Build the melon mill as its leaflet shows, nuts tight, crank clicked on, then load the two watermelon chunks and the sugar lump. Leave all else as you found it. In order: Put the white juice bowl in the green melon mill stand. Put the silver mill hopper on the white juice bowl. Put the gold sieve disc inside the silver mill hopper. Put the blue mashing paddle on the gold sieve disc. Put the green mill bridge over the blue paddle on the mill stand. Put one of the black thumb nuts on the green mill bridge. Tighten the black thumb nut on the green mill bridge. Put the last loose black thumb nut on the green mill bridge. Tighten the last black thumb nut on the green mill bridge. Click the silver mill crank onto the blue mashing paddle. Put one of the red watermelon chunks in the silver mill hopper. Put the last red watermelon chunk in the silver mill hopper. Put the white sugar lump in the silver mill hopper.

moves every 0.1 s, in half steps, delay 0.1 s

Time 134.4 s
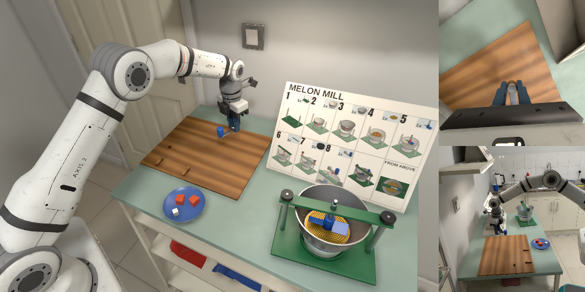C542 R502646435501600501556500417021e448550365

R551442400499558502500
R551442400498562499500
R551444400498564499500
R550446399500562500500
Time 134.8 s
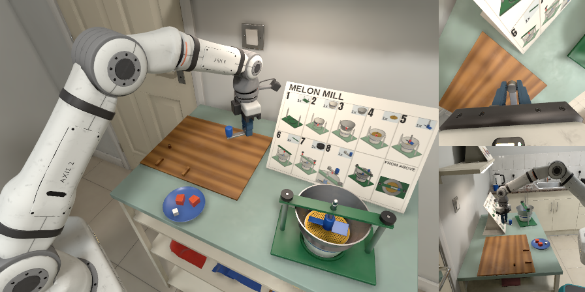C542 R512634414501600500517500401021e450540352

R551448397500558500500
R551452397499554502500
R553462397499544502500
R557470394500532500500
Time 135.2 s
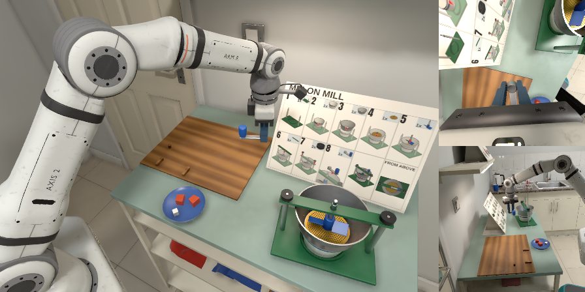C542 R523624393500600500476500403021e452535341

R558478393498516499500
R557484392498506499500
R559490391
R562494390
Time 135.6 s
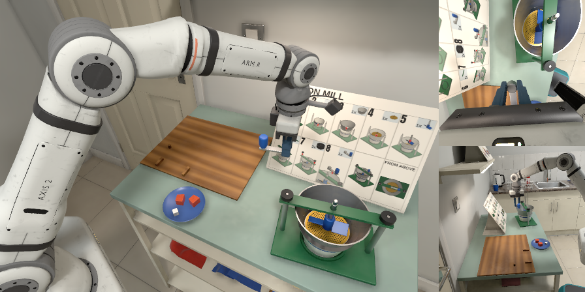C542 R535620371500600500466500406021e456534331

R561496392
R558502393
R556506396
R554512404
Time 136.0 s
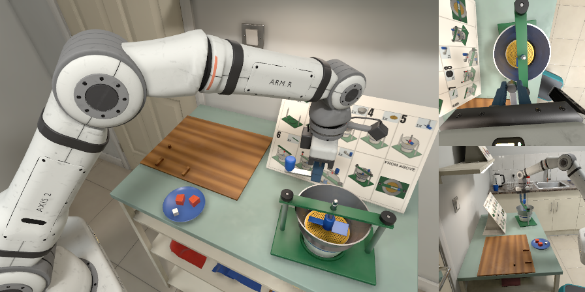C542 R548620349500600500466500406021e463537322

R539520428
R525524455
R511514481
R503504495
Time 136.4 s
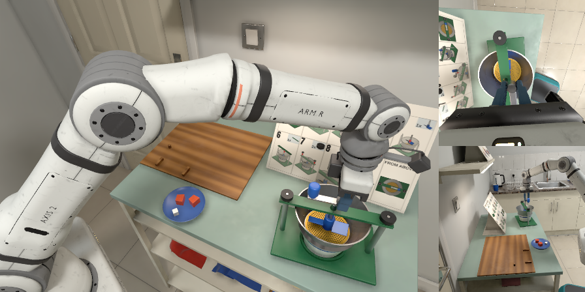C542 R556624336500600500466500406021e468541318

hold
hold
hold
hold
R499500502
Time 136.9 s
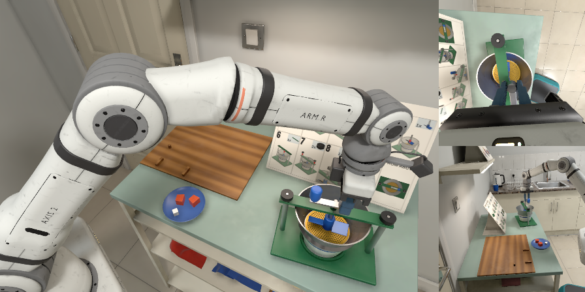C542 R556624336501600500466500406021e467541318

R499500506
R497502510
R495502511
R495502511500502500500
R498502511
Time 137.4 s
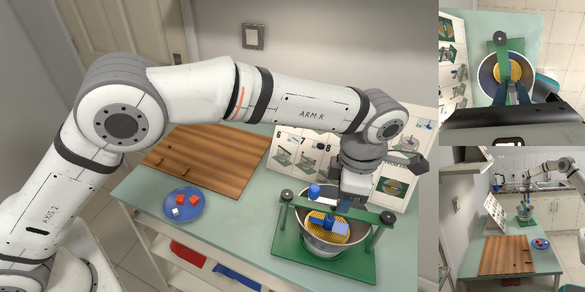C542 R555625338501600500466500406021e467541319

R498502511
R497504512
R495504511
R495504511
